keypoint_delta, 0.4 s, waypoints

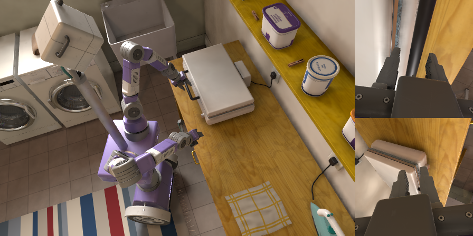R -54 1297 710, 42 76 50, -78 58 -23, 22. L -123 1414 1154, 42 90 11, -87 43 -25, 44. Camera 1529, -11 84 54, 99 13 0

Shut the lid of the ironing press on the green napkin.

R500501500499500500499499500 L479460489502500503502500502
